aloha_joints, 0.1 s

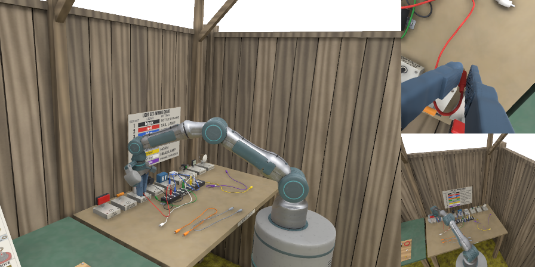R joints -18 54 58 -4 69 11, 709 207 967, -1 -7 -100, -15 99 -7, 10. Torso joints 188. Base. Camera -215 1284 1619, 47 -85 -23, -87 -50 5
[-0.320, 0.937, 1.021, -0.072, 1.209, 0.200, 0.11, 0.188, 0.000, 0.000, 0.000]

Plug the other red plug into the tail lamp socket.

[-0.355, 1.001, 0.886, -0.074, 1.161, 0.301, 0.06, 0.188, 0.000, 0.000, 0.000]
